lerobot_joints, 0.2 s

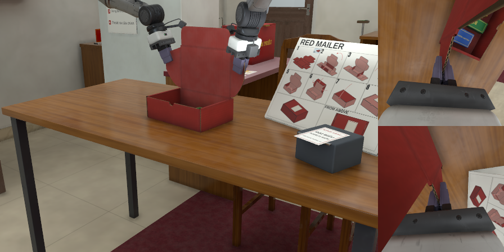R joints 56 43 -115 98 56 -36 -21, 353 -203 984, -1 26 -97, 100 3 0, 2. L joints 15 41 -76 109 21 -51 11, 270 109 984, 18 -36 -92, -89 -46 0, 2. Torso joints 692. Base. Camera -450 -1162 1208, 51 80 -32, 84 -54 -1
{"right_j1.pos": 55.8, "right_j2.pos": 43.4, "right_j3.pos": -115.3, "right_j4.pos": 97.9, "right_j5.pos": 56.1, "right_j6.pos": -36.2, "right_j7.pos": -20.6, "right_grip.pos": 3, "left_j1.pos": 15.4, "left_j2.pos": 40.7, "left_j3.pos": -76.2, "left_j4.pos": 109.3, "left_j5.pos": 20.8, "left_j6.pos": -50.6, "left_j7.pos": 10.5, "left_grip.pos": 3, "t1.pos": 692.0, "forward.pos": 0.0, "left.pos": 0.0, "turn_left.pos": 0.0}

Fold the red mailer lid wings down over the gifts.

{"right_j1.pos": 51.5, "right_j2.pos": 45.4, "right_j3.pos": -110.8, "right_j4.pos": 100.1, "right_j5.pos": 48.8, "right_j6.pos": -37.7, "right_j7.pos": -7.9, "right_grip.pos": 1, "left_j1.pos": 9.6, "left_j2.pos": 39.0, "left_j3.pos": -71.7, "left_j4.pos": 110.5, "left_j5.pos": 12.8, "left_j6.pos": -53.8, "left_j7.pos": 20.6, "left_grip.pos": 0, "t1.pos": 692.1, "forward.pos": -0.1, "left.pos": 0.0, "turn_left.pos": 0.0}
